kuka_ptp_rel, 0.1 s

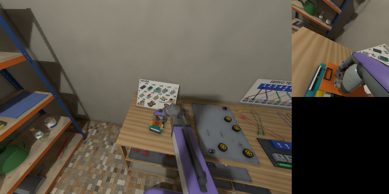R joints -8 82 68 33 -63 -65, 629 181 918, 1 0 -100, 47 88 0, 18, tips 15 29 122, 24 61 123, 6 64 123, -8 29 64, -17 31 56. Torso joints 691. Base. Camera 40 186 1680, 75 13 -65, 17 -99 0

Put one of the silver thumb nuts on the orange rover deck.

PTP_REL {A1 0.01, A2 -0.10, A3 0.1, A4 0.03, A5 0.08, A6 -0.08}
GRIP(3.3)
